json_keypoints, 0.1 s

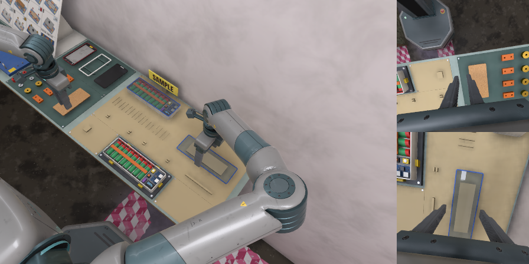R 622 -193 48, -1 1 -100, 100 0 -1, 95. L 432 337 90, 0 0 -100, 1 100 0, 22. Base. Camera 174 -385 949, 47 25 -84, 60 -80 9
{"right": {"points": [623.0, -193.5, 167.6, 564.7, -192.5, 48.0, 679.3, -192.9, 47.1]}, "left": {"points": [431.9, 336.7, 210.4, 432.3, 357.8, 90.5, 432.0, 315.8, 90.4]}, "base": [0.0, 0.0, 0.000]}

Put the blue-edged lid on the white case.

{"right": {"points": [626.2, -198.4, 157.8, 568.7, -197.8, 37.9, 683.3, -198.4, 37.7]}, "left": {"points": [431.9, 337.1, 210.2, 432.2, 358.1, 90.2, 431.9, 316.1, 90.3]}, "base": [0.0, -0.1, 0.000]}
